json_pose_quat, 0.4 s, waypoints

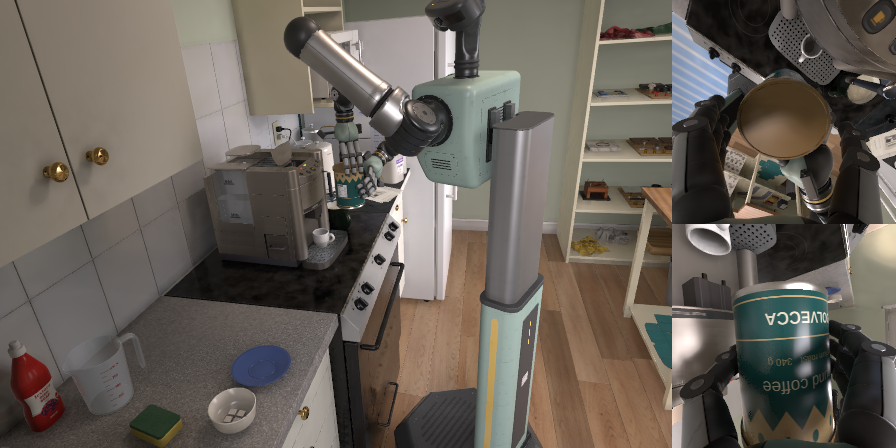R 438 68 261, 10 91 -41, -99 11 0, 92, tips 0 -56 145, 23 53 147, 0 54 147, -23 52 147. L 440 72 344, 0 1 -100, 83 -56 -1, 126, tips 0 75 145, 23 -73 147, 0 -73 147, -23 -73 147. Base. Camera -551 1174 790, 64 -65 -41, -74 -67 -9
{"right": {"position": [0.438, 0.068, 0.261], "rotation": [0.406, -0.560, 0.625, 0.362], "gripper": 0.092, "thumb": [0.000, -0.056, 0.145], "index": [0.023, 0.053, 0.147], "middle": [0.000, 0.054, 0.147], "ring": [-0.023, 0.052, 0.147]}, "left": {"position": [0.440, 0.072, 0.344], "rotation": [0.007, -0.882, -0.471, -0.002], "gripper": 0.126, "thumb": [0.000, 0.075, 0.145], "index": [0.023, -0.073, 0.147], "middle": [0.000, -0.073, 0.147], "ring": [-0.023, -0.073, 0.147]}, "base": [0.000, 0.000, 0.000]}

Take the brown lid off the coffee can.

{"right": {"position": [0.438, 0.068, 0.262], "gripper": 0.077, "thumb": [0.000, -0.019, 0.141], "index": [0.023, 0.032, 0.147], "middle": [0.000, 0.033, 0.147], "ring": [-0.023, 0.030, 0.146]}, "left": {"position": [0.439, 0.072, 0.342], "rotation": [0.008, -0.882, -0.471, -0.001]}}
